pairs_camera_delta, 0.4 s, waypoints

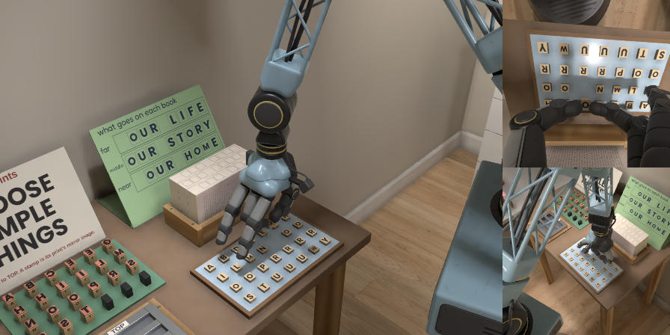R 37 118 1194, -1 84 54, -71 37 -60, 10, tips 0 -18 158, 30 108 169, 0 14 160, -30 108 169. Camera 1608, -2 -83 -56

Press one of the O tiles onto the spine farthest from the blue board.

position x=-48 y=-77 z=-29 rotation rx=-1.9 ry=-0.8 rz=+1.1 grip=-10 thumb thumb_x=+0 thumb_y=+3 thumb_z=-1 index index_x=+0 index_y=-2 index_z=+1 middle middle_x=+0 middle_y=-4 middle_z=-1 ring ring_x=+0 ring_y=-2 ring_z=+1
